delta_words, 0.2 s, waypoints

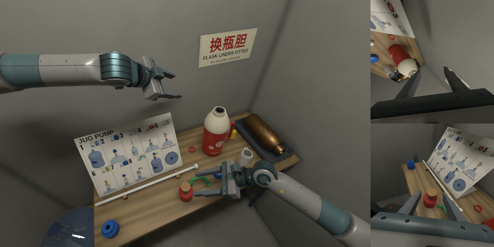R 52 634 277, -81 58 12, 14 0 99, 71. L -40 333 539, 51 57 64, -33 -56 76, 76. Base. Camera 766, 0 71 70, 100 0 0

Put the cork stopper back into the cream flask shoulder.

R left 12 down 10 away 1 L right 0 B500500500
